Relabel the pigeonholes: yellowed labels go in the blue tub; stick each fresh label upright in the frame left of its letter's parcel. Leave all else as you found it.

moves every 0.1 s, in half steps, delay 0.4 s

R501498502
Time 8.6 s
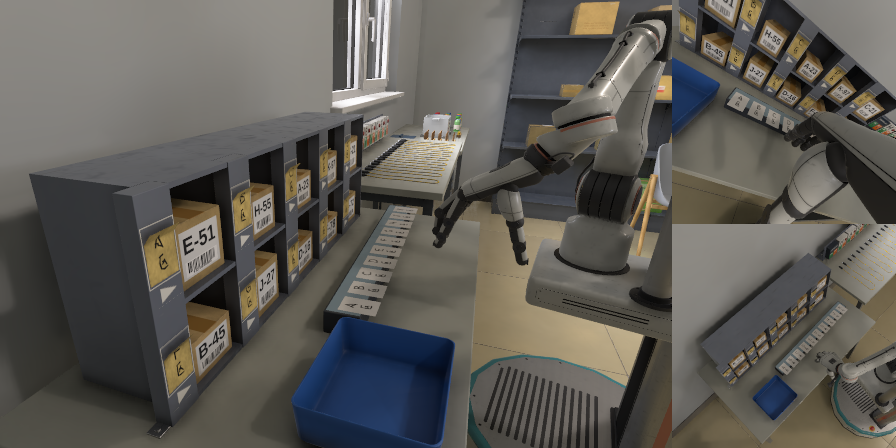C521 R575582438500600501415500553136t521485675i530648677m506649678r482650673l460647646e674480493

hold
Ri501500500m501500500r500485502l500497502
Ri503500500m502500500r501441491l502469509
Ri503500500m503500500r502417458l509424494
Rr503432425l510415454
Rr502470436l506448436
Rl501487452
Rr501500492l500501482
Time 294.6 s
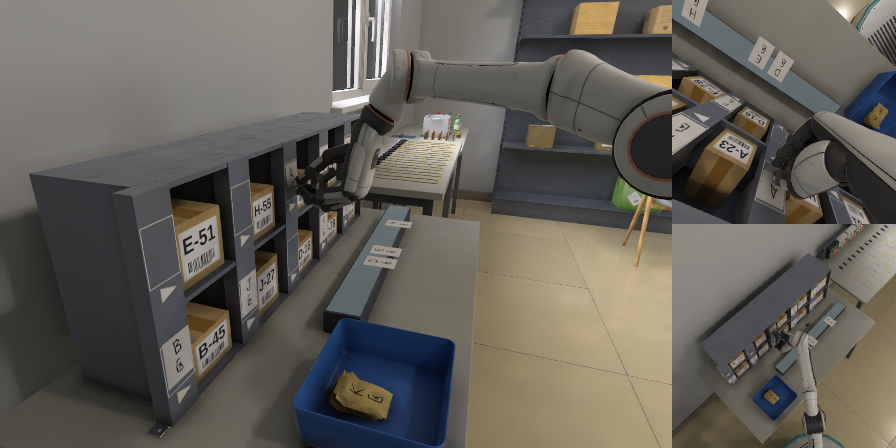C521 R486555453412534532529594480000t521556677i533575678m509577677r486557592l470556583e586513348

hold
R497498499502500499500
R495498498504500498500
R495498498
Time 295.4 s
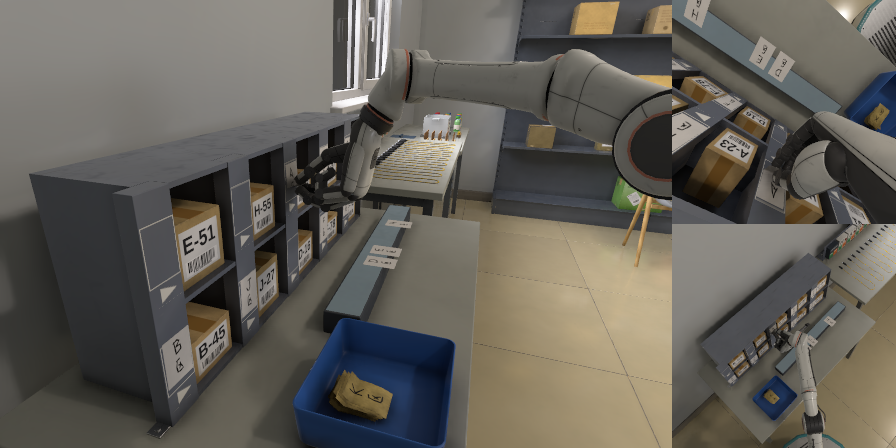C521 R485555453412535532530594482000t521556677i533575678m509577677r486557592l470556583e586513347

R503500496500500500500
hold
hold
hold
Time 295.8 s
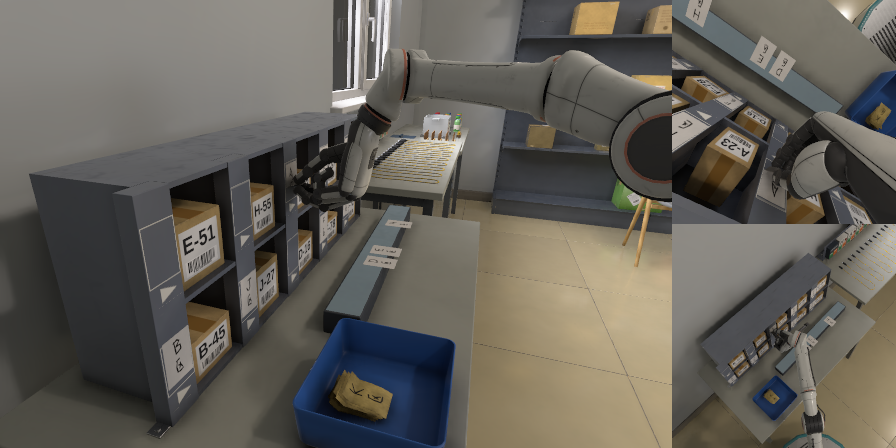C521 R484555454412534532530594482000t521556677i533574678m509577677r486557592l470556583e585514348

hold
hold
R497496499
R496496500
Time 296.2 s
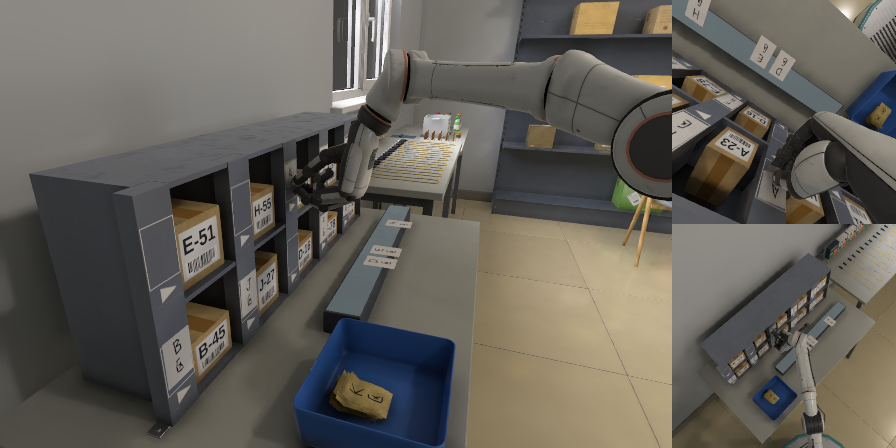C521 R484555453412534532530594482000t521556677i533574678m509577677r486557592l470556583e585513347

R494498501
R492498502
hold
hold
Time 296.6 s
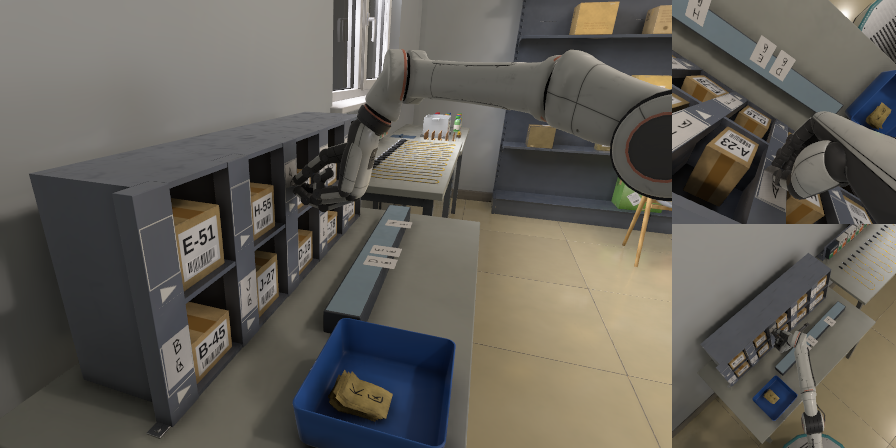C521 R484555453412534532530594482000t521556677i533574678m509577677r486557592l470556583e585514348

hold
R493500499t500498500i500501500m500501500
R493502499t500492501i501508501m500507501r500500501l501500501
R493504499t500485501i501510500m500513501r500500502
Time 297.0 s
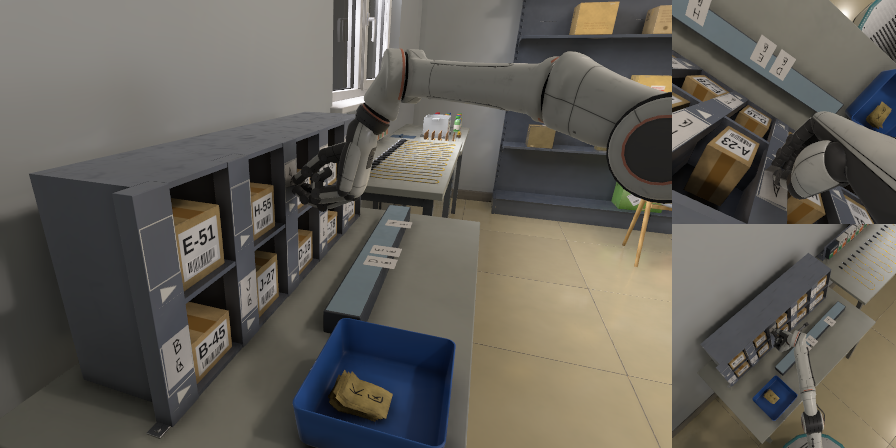C521 R484555453412535532530594482000t521557676i533575678m509577677r486557592l470556583e585514348

R493506499t500483501i501515500m500513500l500499502
R495508498t500481502i500513499
R499508498t500478503i500514500
R499506498t498477504i500512500
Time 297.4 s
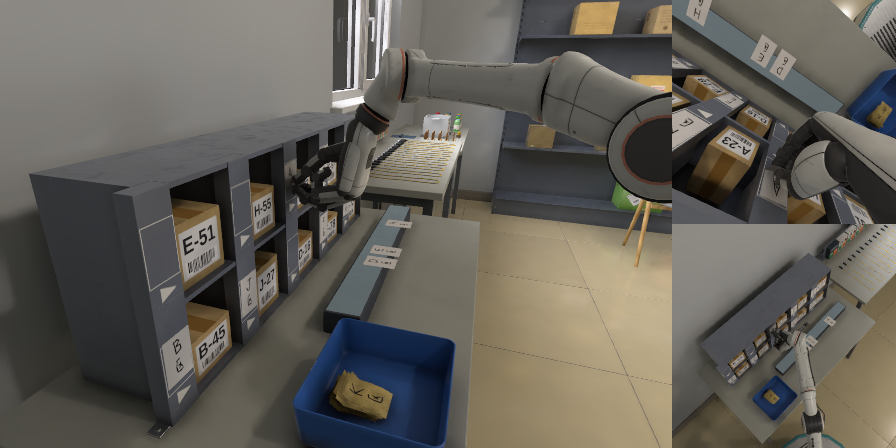C521 R483555454412534533530594482003t521557675i534579679m509582678r486557592l470556583e585514348

R496504497t498479503i500503500
R496504497t498481503i500497500
R496504497t498482503
R496502497t498483503
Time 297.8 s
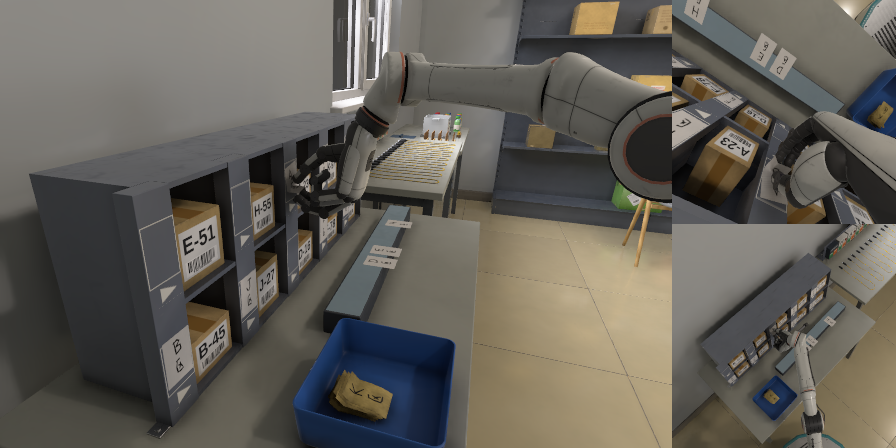C521 R484557453412534533530594482025t523548674i534595678m509593678r486557594l469555585e585514348

R496500495t498485503i500499500
R494500496
R495500498
Rt497489502
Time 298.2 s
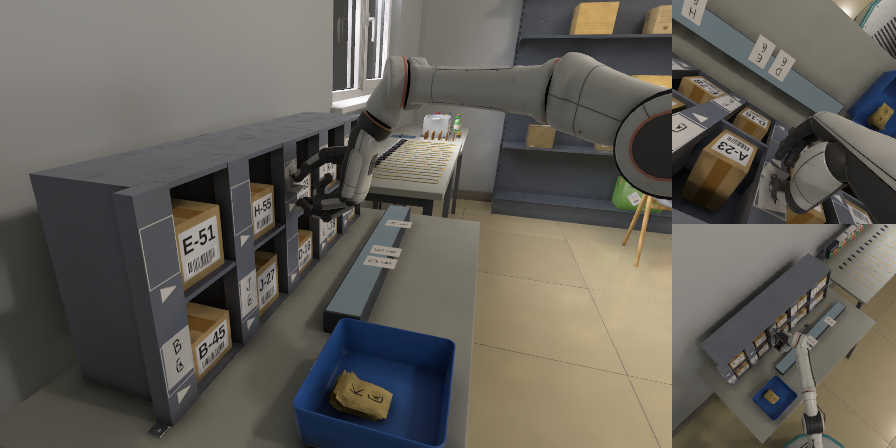C521 R485558453412534533530594482033t522539676i534594678m509593678r486557594l469555585e586513347

hold
Rt497491502
Rt497492502
R494498496
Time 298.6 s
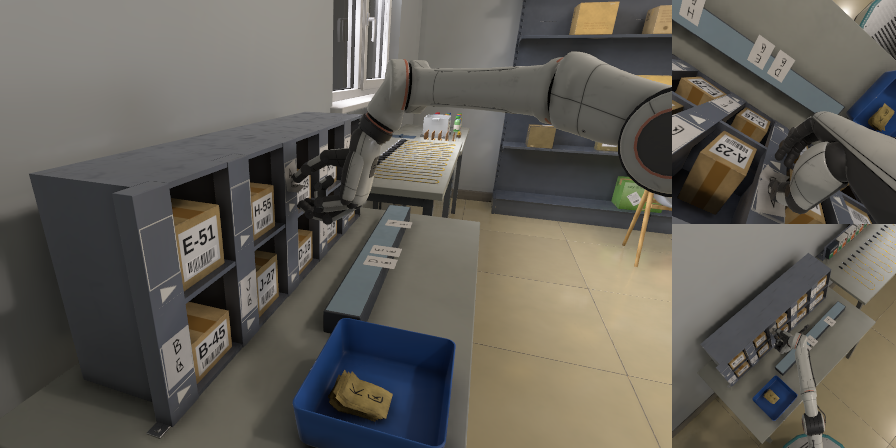C521 R485559453412534533529594482036t522536677i534593678m509593678r486557594l469555585e586512347

R501498493t498492501
R511498490t497493501
R521502497t498496500
R527508505501498497500t500504499
R522516518502498495500t502508498
R516522528503498492500t502508498
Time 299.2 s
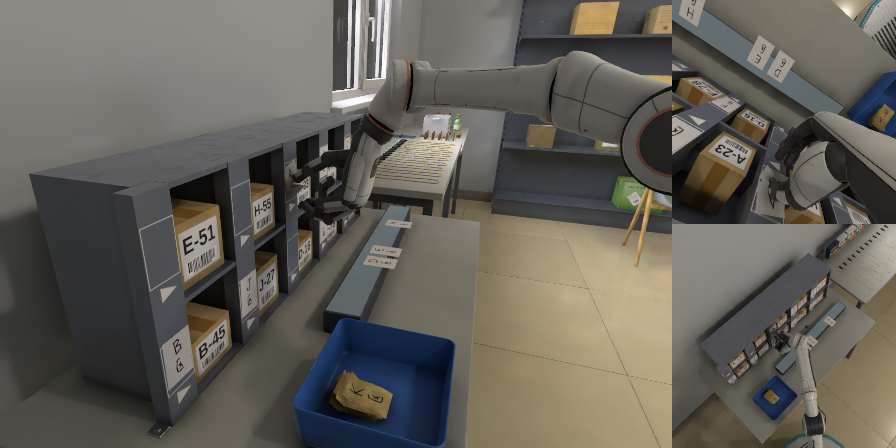C521 R486559452412534532529594482039t520533678i534593678m509593678r486557594l469555585e587511345

R513524532503498492500
R512526530503500492500t502506499
R512518525504500494500t501502500
R510512517502500495500
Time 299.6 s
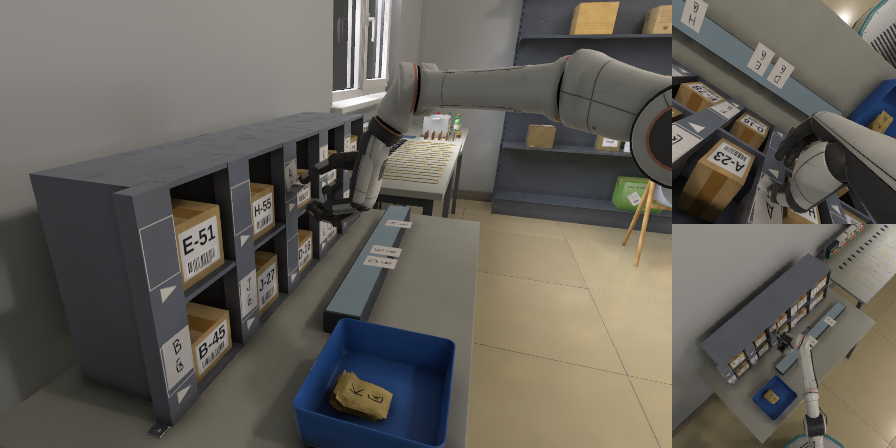C521 R490562455412536532532593483038t519534677i534593678m509593678r486557594l469555585e588512348

R507506510
hold
hold
hold
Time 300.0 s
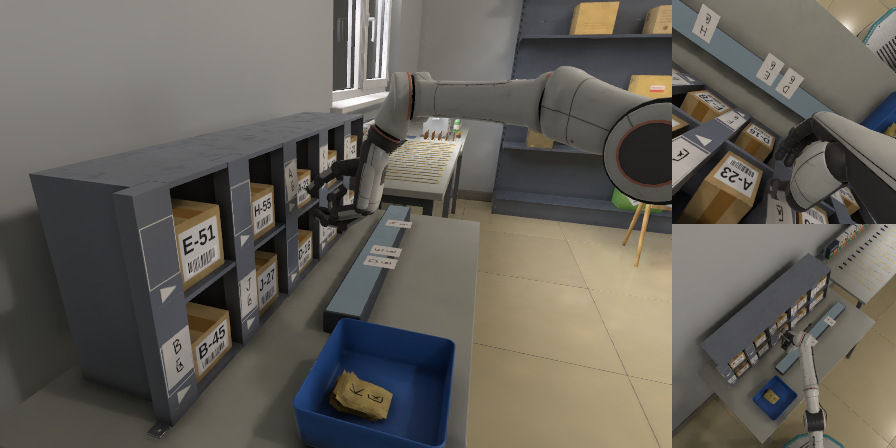C521 R493567461414540532537592486031t521540676i534593678m509593678r486557594l469555585e586517352

hold
R498498501
R495498503
R493496503
R494496505
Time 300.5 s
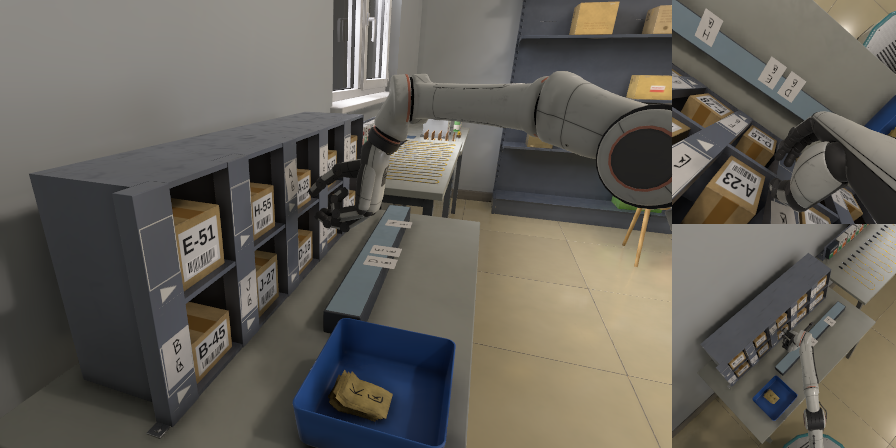C521 R493568462414541532538591486031t522540676i534593678m509593678r486557594l469555585e586517353

R492496506
R491498504
R490498503
R492496502
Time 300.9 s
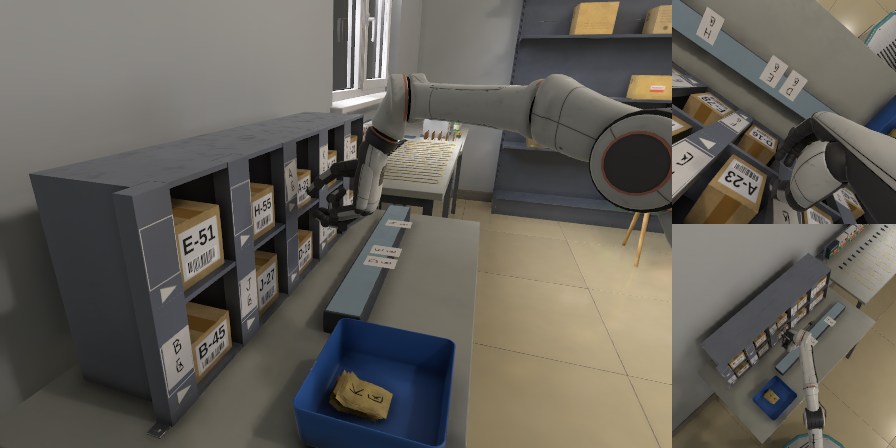C521 R491568464414541532538591486031t522540676i534593678m509593678r486557594l469555585e584519354

R492496502
R492498502
R491498500
hold
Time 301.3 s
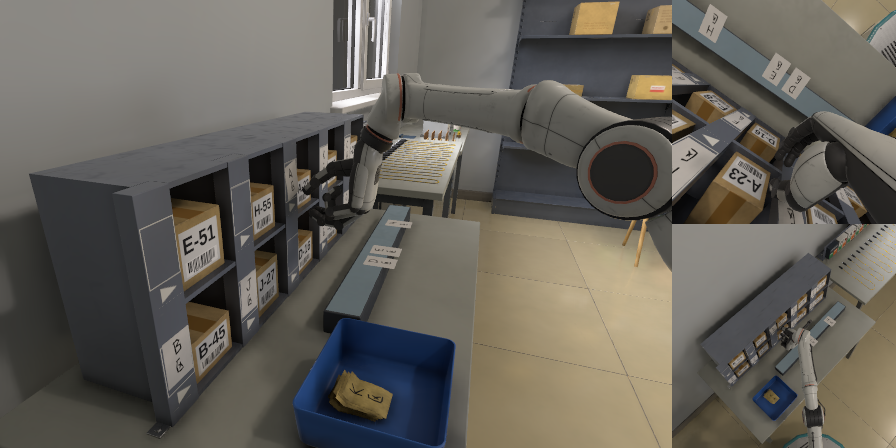C521 R489567465414541532538591486031t522540676i534593678m509593678r486557594l469555585e583522356

R498496496
R499496494
R498498492
R499498494
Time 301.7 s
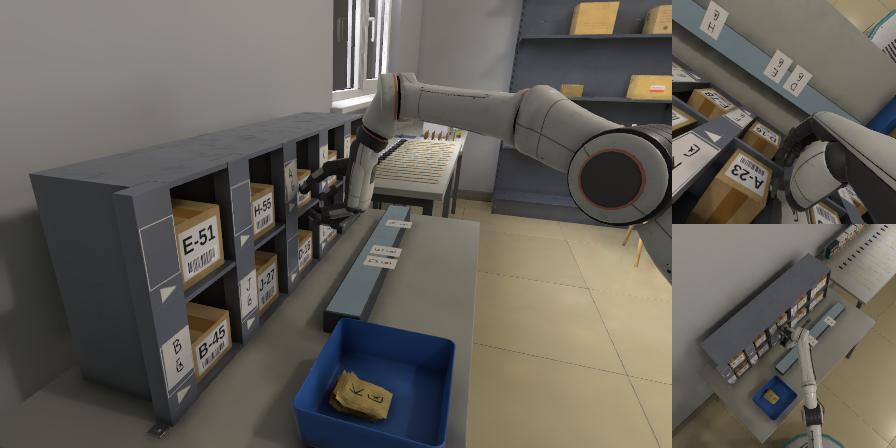C521 R487568465415541532538591485031t522540676i534593678m509593678r486557594l469555585e582523357

R500498496
R500498496
R499498494
hold
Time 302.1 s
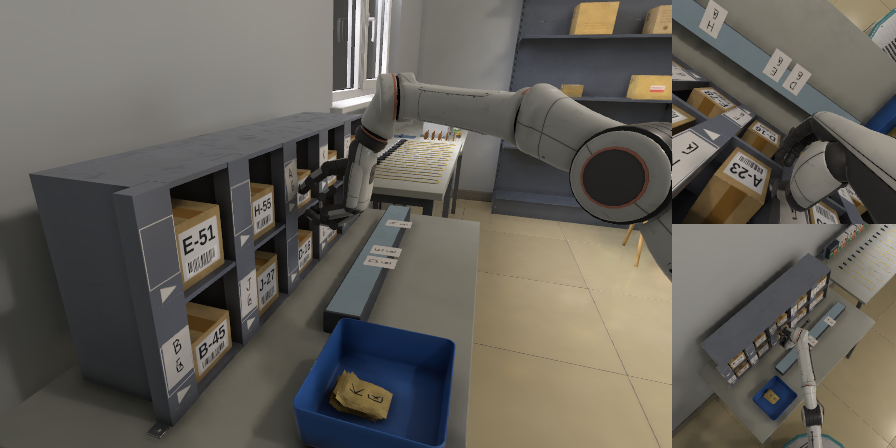C521 R487568464414541532538591486031t522540676i534593678m509593678r486557594l469555585e582523356

Rt498499500
hold
hold
R500498496t497499500
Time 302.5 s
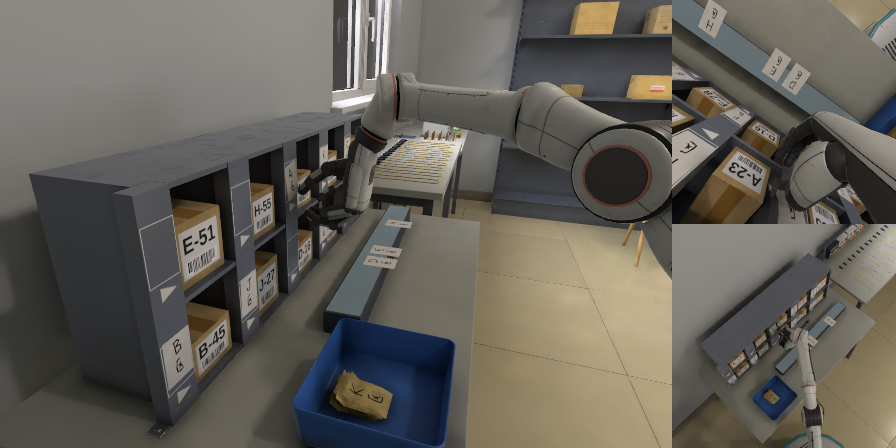C521 R487568464414541532538591485031t523540676i534593678m509593678r486557594l469555585e582522356

hold
R499496494
R497496493t496499500
hold
R497498493500498500500
Rt494498500
hold
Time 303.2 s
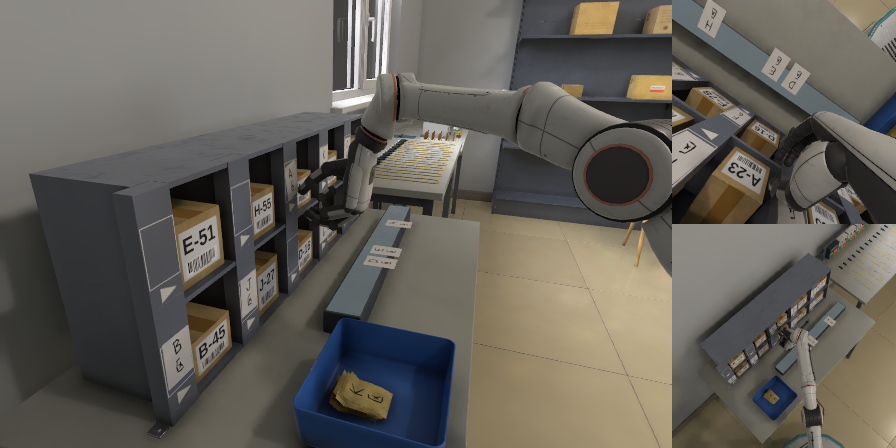C521 R487567463415541532538591485031t523541676i534593678m509593678r486557594l469555585e582522355

Rt493497500
Rt492497500
hold
R498498496t491497500
R500498500
R499498503
R496496502t493497500
R494496501t494497501
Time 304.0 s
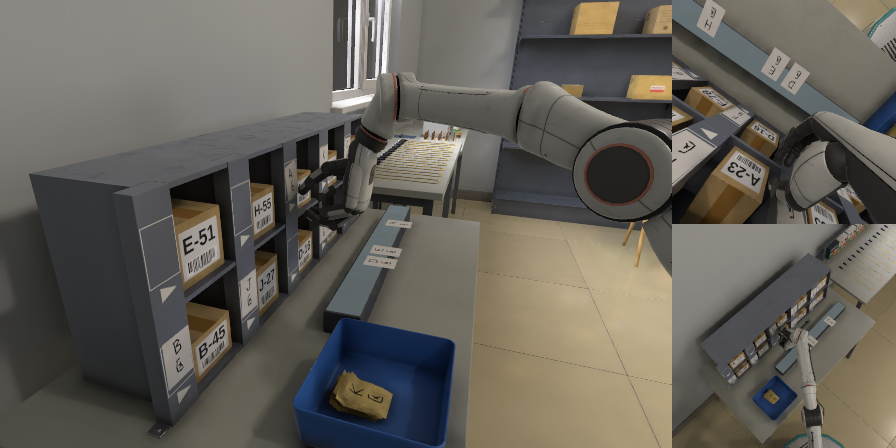C521 R487568463414541532538591485031t523541676i534593678m509593678r486557594l469555585e582522356

R492498497
R490498494t496496501
R491498491
R492498488t496496500
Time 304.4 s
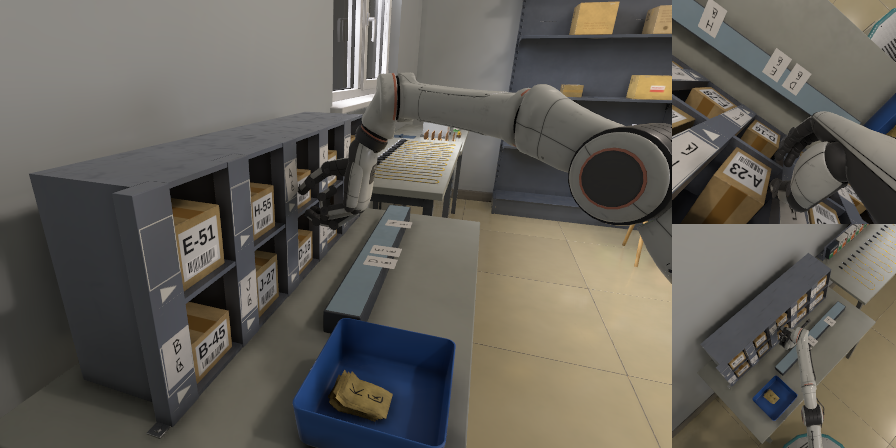C521 R487567465414541532538591485031t519541676i534593678m509593678r486557594l469555585e581524357

R494498487t496496500
R491498486
R491498486t494496500
hold
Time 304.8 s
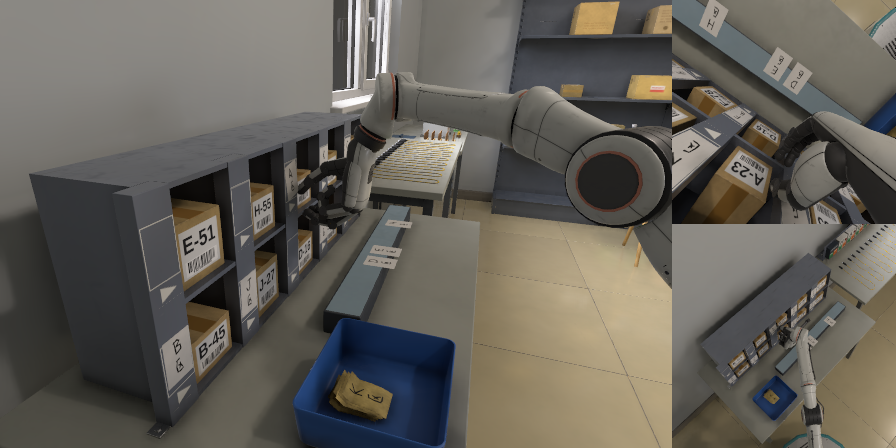C521 R486567465414541532538591485031t520541677i534593678m509593678r486557594l469555585e581524357

R494496487
R491496486t491496500
R491496486t490496500
Rt488496500
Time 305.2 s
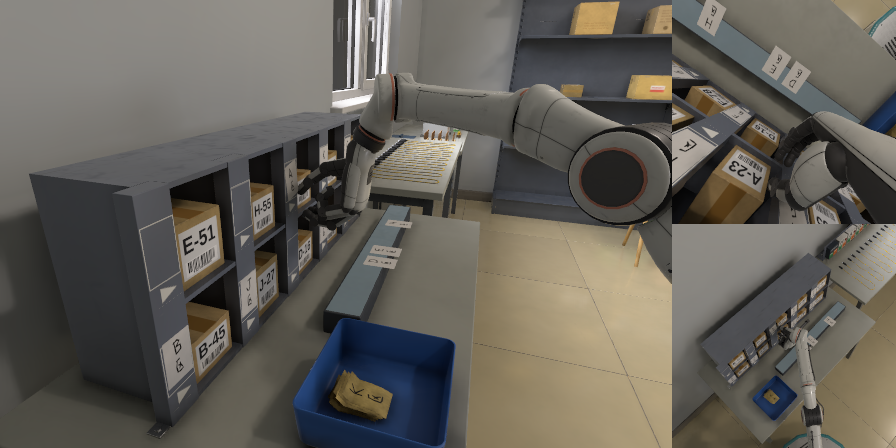C521 R486568464414541532538591485032t524540677i534593678m509593678r486557594l469555585e581523356

Rt487496500
Rt486495500
Rt485495500
hold
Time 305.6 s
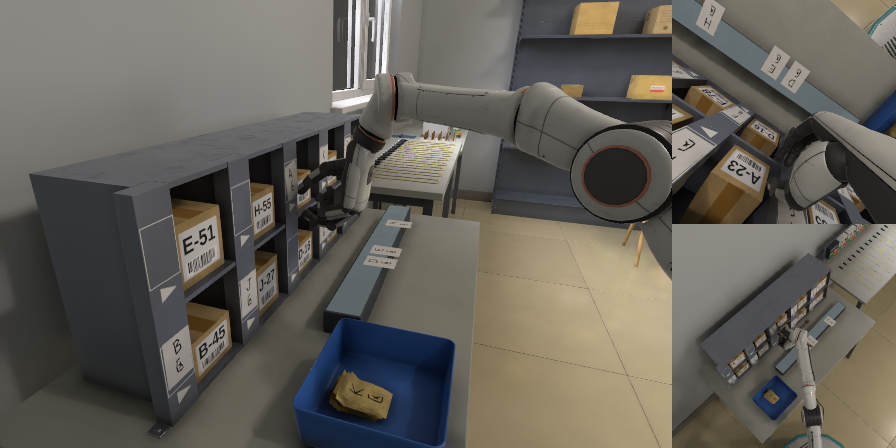C521 R486568463414541532538591485032t525540677i534593678m509593678r486557594l469555585e581522355

R492498493t484496499
R493498495t483496499
R494498496
R495496494t484496499
R496496491
R497496490
hold
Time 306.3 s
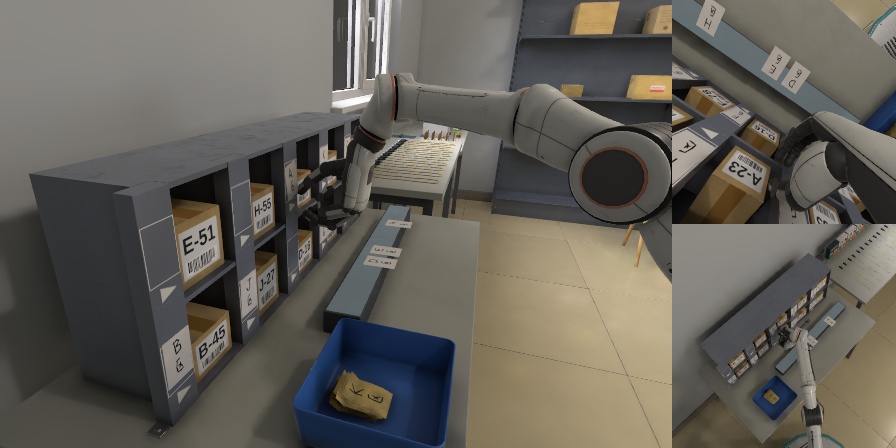C521 R486568464414541532538591485032t522540677i534593678m509593678r486557594l469555585e581523356

R497496488
R498496487
hold
R495496489t489497499
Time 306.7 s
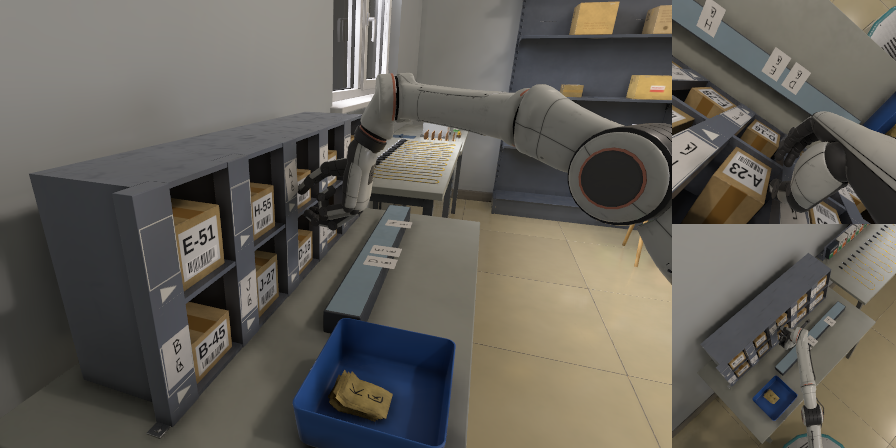C521 R487568464414541532538591485032t520539676i534593678m509593678r486557594l469555585e582523356

Rt490497500
hold
Rt491497500
hold
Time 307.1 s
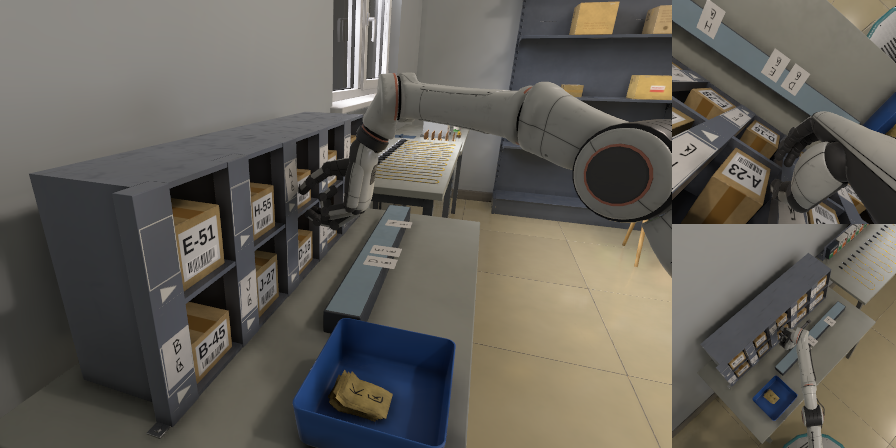C521 R488567464414541532538591485032t519540677i534593678m509593678r486557594l469555585e582522356

Rt492497500
hold
R497498495t492497500
R502498499t493497500
R507498501
R513496500t495498500
R520496495t497499499
R524496491503500501500t499500499
R518498491508498503500t501501499
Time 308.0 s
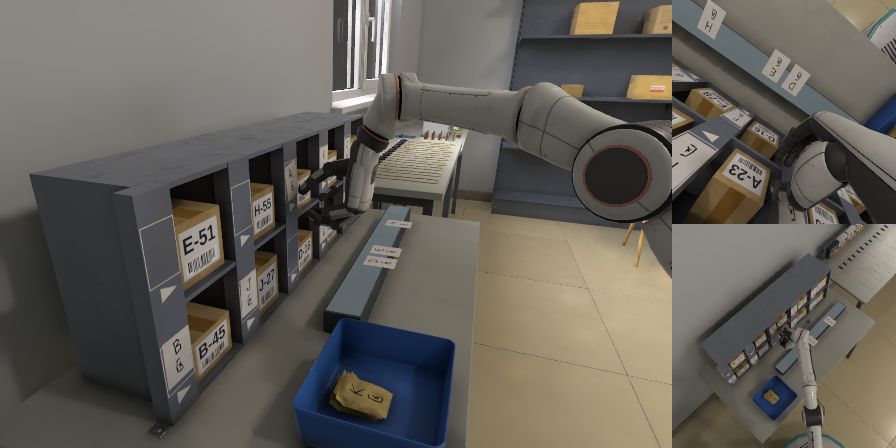C521 R488568464414541532538591485034t517538677i534593678m509593678r486557594l469555585e582522356

R509496496513498505500t504502500
R506498495521498507500t506502500
R505498493527496509500
R507496492530496512500t503501500
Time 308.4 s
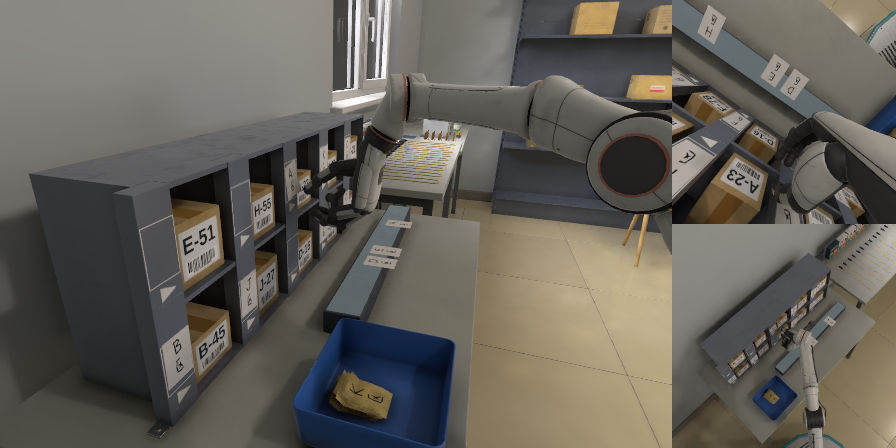C521 R492567463413539532537592488034t515538676i534593678m509593678r486557594l469555585e586517353

R510496493532496511500
R509496491533496513500
R507496492533496513500
R506498495530496512500
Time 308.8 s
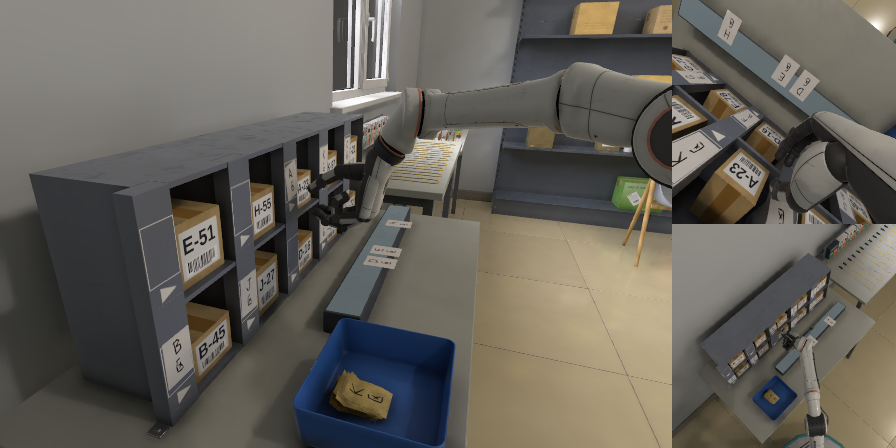C521 R492567463410525535529595507032t521539676i534593678m509593678r486557594l469555585e591509344

R506498495528498511500
R505498496524498508500
R503496496521498507500
R503498496519498507500
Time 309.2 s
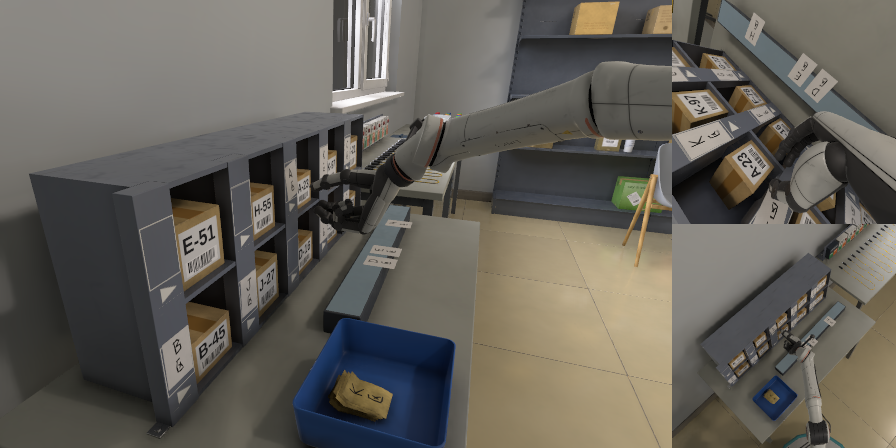C521 R493565462407507536518593531032t521540676i534593678m509593678r486557594l469555585e595504337

R503500496516498506500
R501498497517498507500
R499498498517496507500
R496500497520496508500
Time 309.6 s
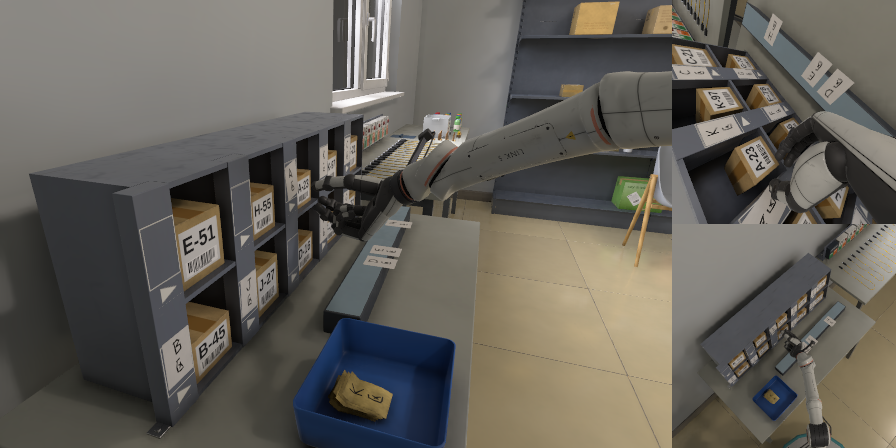C521 R494564461406495534512588546032t521540676i534593678m509593678r486557594l469555585e596503336

R497496499520498508500
R497498499525496510500
R496496500530496512500
R495500503530496512500
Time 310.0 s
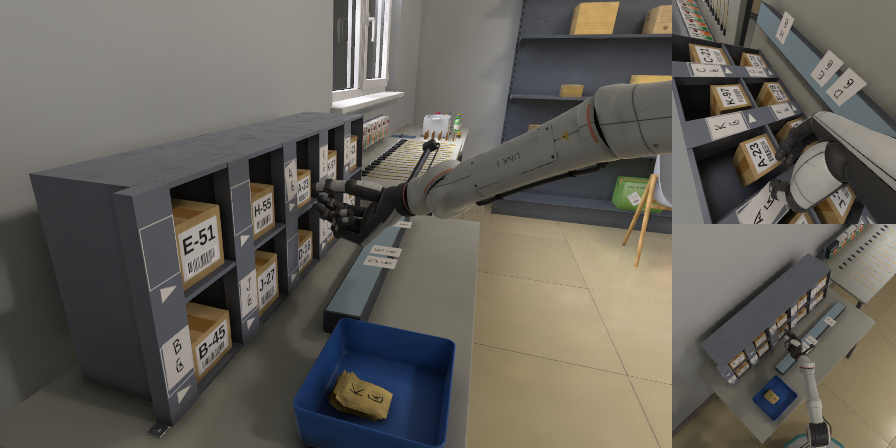C521 R493564461406485530505582558032t521540676i534593678m509593678r486557594l469555585e595503337

R494498501531496514500
R496498502528496513500
R496498502525496510500
R488496503517498507500
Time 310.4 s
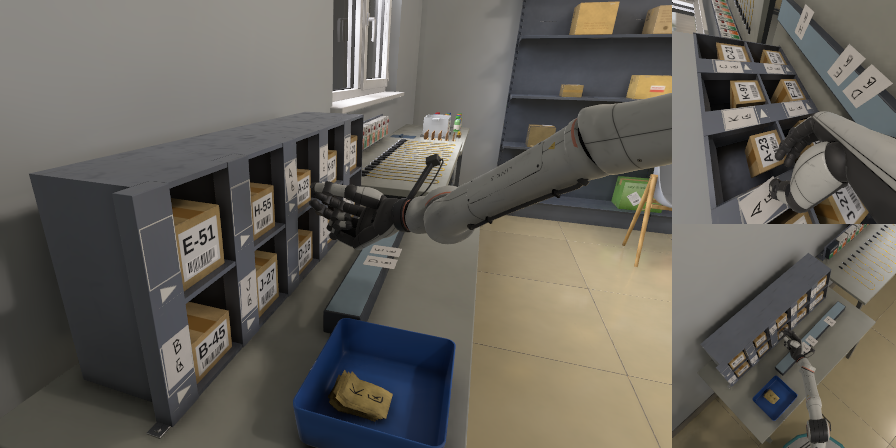C521 R492563461407472523497568573032t521540676i534593678m509593678r486557594l469555585e593507342

R478494504
R473492504
R477494502501500502500
R481494502
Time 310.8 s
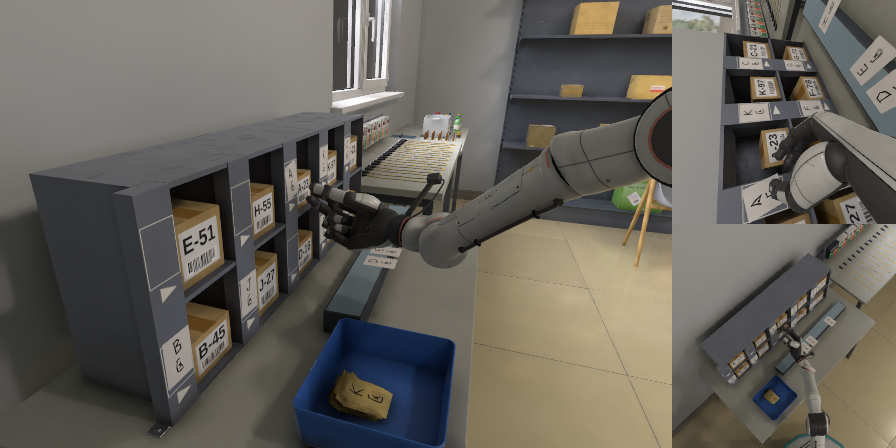C521 R490562462409461515490554584032t521540676i534593678m509593678r486557594l469555585e590512348

R487492500
R493492499
hold
hold
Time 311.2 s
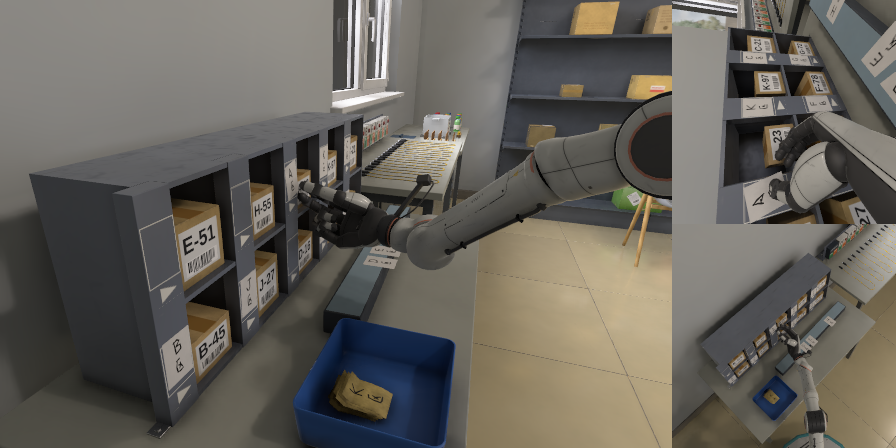C521 R485561463410460514490552584032t521540676i534593678m509593678r486557594l469555585e587514350

hold
R496494495499500498500
R493490495
R494486492
R497486493
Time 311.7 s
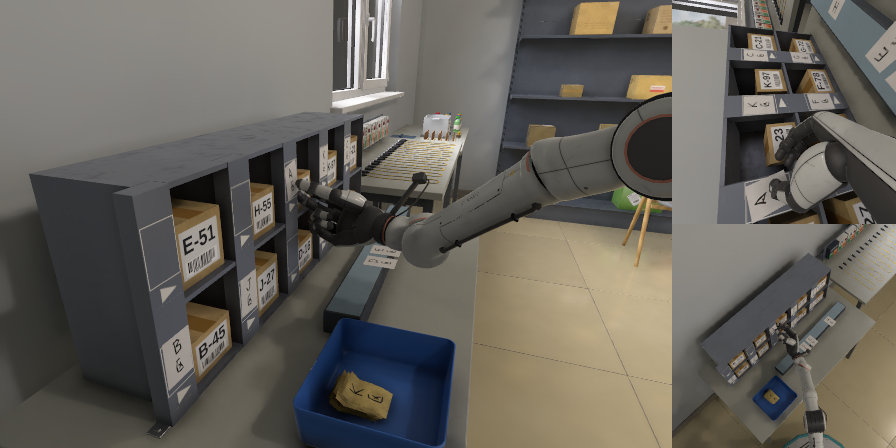C521 R484560463410460514490553584032t521540676i534593678m509593678r486557594l469555585e587514349

R499482494
R501484497
R503488496
hold
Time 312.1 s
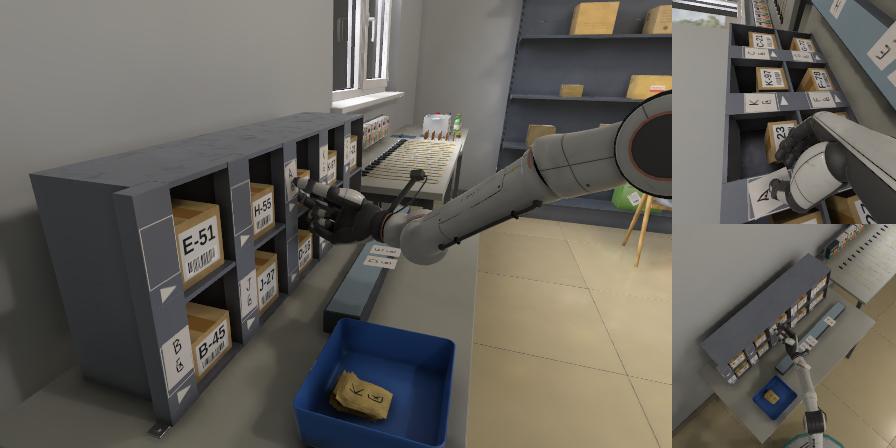C521 R482559462409461514490553584032t521540676i534593678m509593678r486557594l469555585e587513348

R505496496
hold
R505496497
R507496497
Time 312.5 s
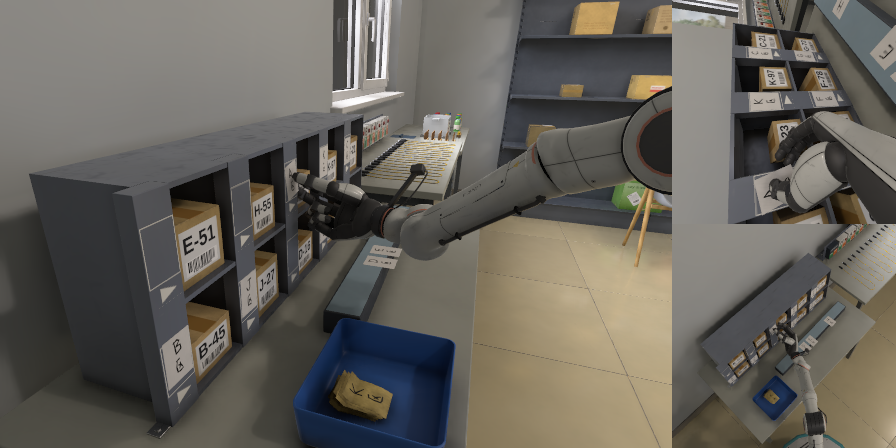C521 R482556461409461514490553584032t521540676i534593678m509593678r486557594l469555585e588512347

Rm499499500
hold
hold
hold
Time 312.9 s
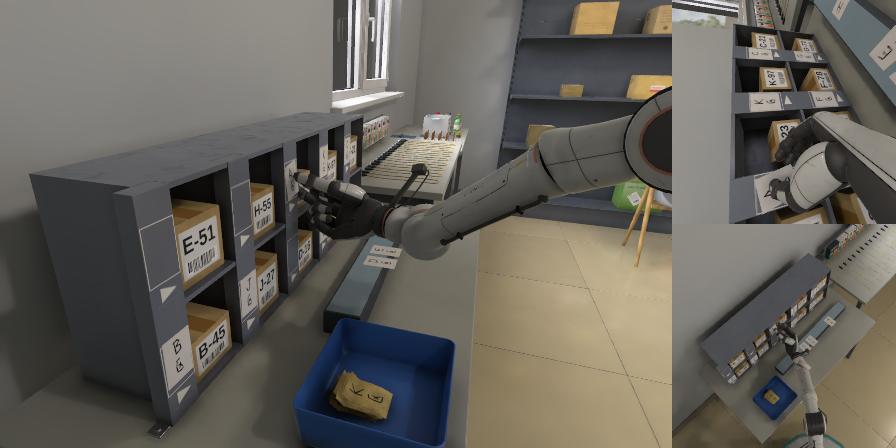C521 R483556461409461514490553584033t521540676i534593678m509594678r486557594l469555585e588511347

Rm500498499
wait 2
R503496496498504496500
R504496494496508495500m500498499
R505492491494508492500
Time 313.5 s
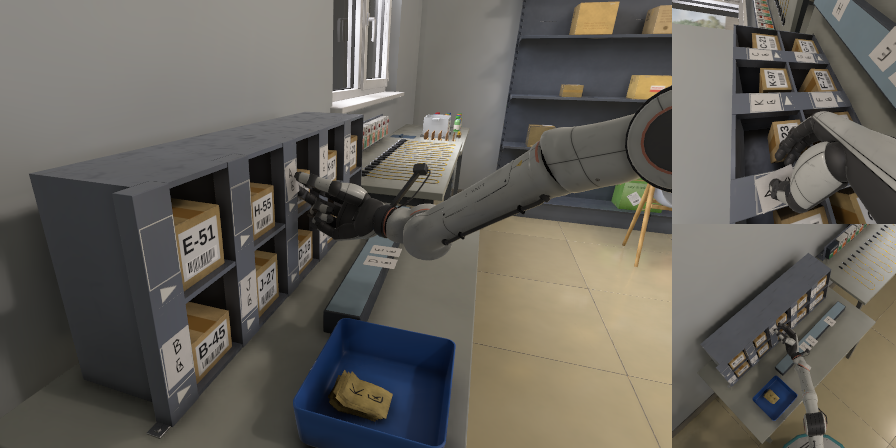C521 R483556461409461514490553584033t521540676i534593678m509594678r486557594l469555585e588511347

R505492491493508490500
R505490491492510488500
R505490491492510488500
R504490489493508490500m501497499
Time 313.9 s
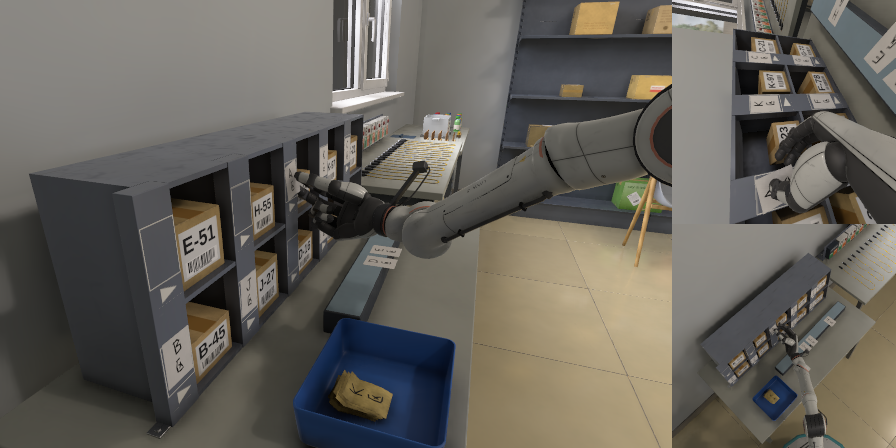C521 R484556460408465519496555583032t521540676i534593678m509594678r486557594l469555585e589509343

R504490489494506492500
Rm500496499
hold
hold
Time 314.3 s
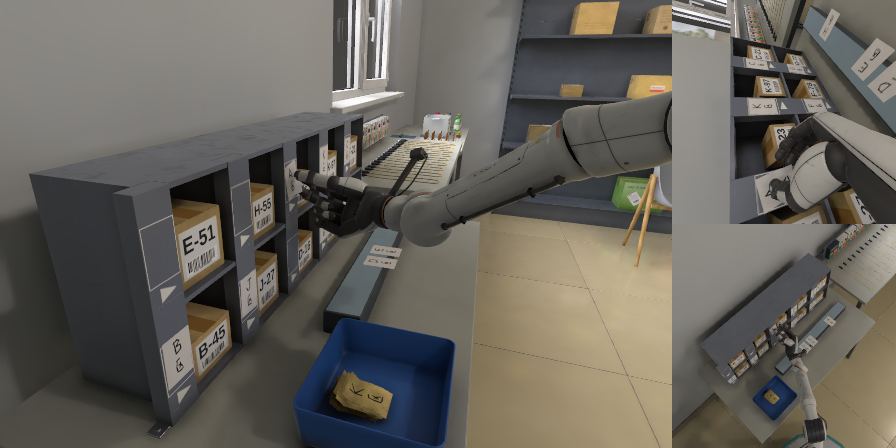C521 R485555459407474527507560580033t521540676i534593678m509594678r486557594l469555585e591505338

Rm500495499
hold
hold
R503500496496500502500
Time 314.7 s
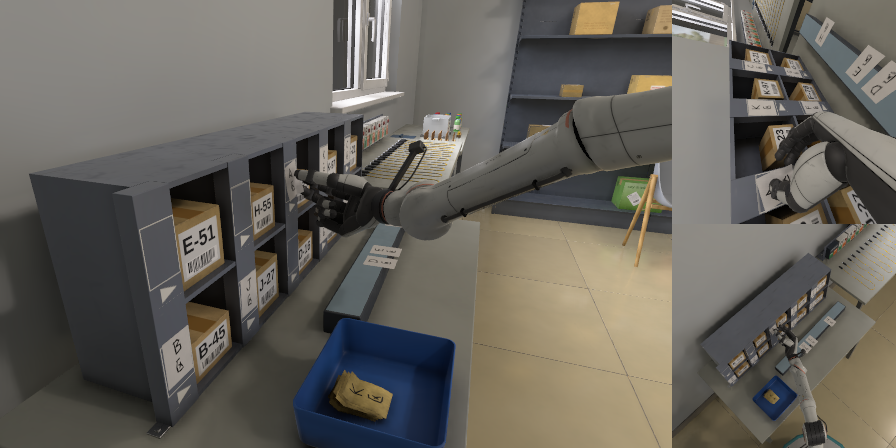C521 R485555459407476529509561579033t521540676i534593678m509594678r486557594l469555585e591504336

R505504497493500503500m499495499
R506506495490500503500m499495499
R506508495486500502500
R501506493483498502500
R497506490480496501500
R496504487479496501500
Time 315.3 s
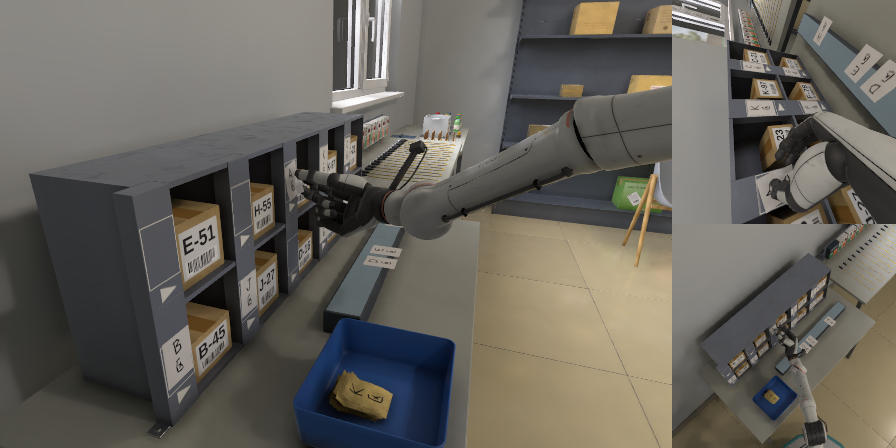C521 R485555459408476530508564577032t521540676i534593678m509593678r486557594l469555585e592504336

R496500487479496501500m498493497
R496500487485498501500m498491496
hold
Rm497488495
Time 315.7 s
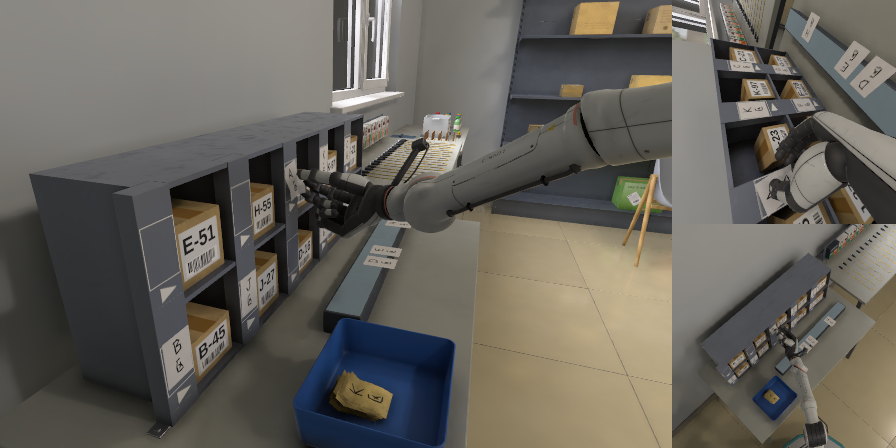C521 R486556459408478532507573568034t521540676i534593678m510596680r486557594l469555585e593503335

Rm497487494
Rm497486494
Rm497485493
R496506487m498484493
